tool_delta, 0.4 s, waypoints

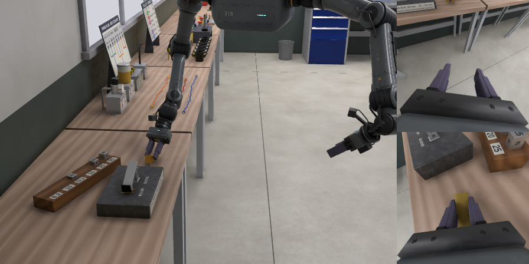R -197 842 1855, -31 65 -70, -92 0 40, 28. L 467 670 1519, -59 64 50, 65 0 76, 56. Base. Camera 871, 0 37 93, 100 0 0

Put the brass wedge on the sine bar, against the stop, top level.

R643472511507487491472 L500500500 B500500500
